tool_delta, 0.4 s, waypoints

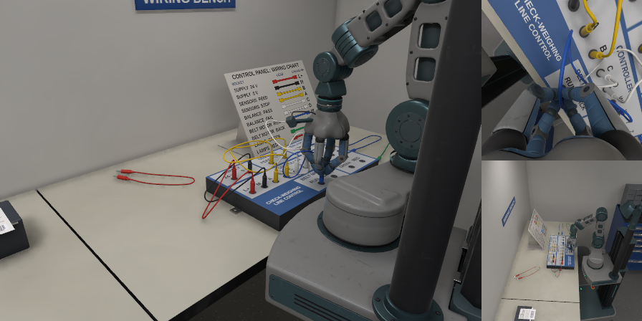R 214 407 867, 0 100 0, 51 0 86, 3, tips 0 -11 156, 13 0 156, 0 12 157, -10 0 156. Base. Camera 1317, 0 41 91, 100 0 0

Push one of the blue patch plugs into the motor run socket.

R500500512501500500497t500503499i494500497m500493497r505500498 B500500500
